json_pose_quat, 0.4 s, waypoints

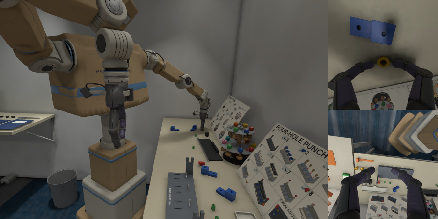R 347 -253 1097, 0 0 -100, -57 82 0, 38, tips 0 -27 146, 0 27 147. L 226 711 784, 0 -1 -100, -26 96 -1, 38, tips 0 28 130, 0 -27 130. Base. Camera 681 -545 1291, -53 81 -26, 83 55 1
{"right": {"position": [0.347, -0.253, 1.097], "rotation": [0.000, 0.301, -0.954, -0.001], "gripper": 0.038, "thumb": [0.000, -0.027, 0.146], "index": [0.000, 0.027, 0.147]}, "left": {"position": [0.226, 0.711, 0.784], "rotation": [0.000, 0.133, -0.991, 0.003], "gripper": 0.038, "thumb": [0.000, 0.028, 0.130], "index": [0.000, -0.027, 0.130]}, "base": [0.000, 0.000, 0.000]}

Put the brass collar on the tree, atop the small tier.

{"left": {"position": [0.224, 0.712, 0.776], "rotation": [-0.002, 0.128, -0.992, -0.002], "thumb": [0.000, 0.027, 0.130], "index": [0.000, -0.026, 0.131]}}
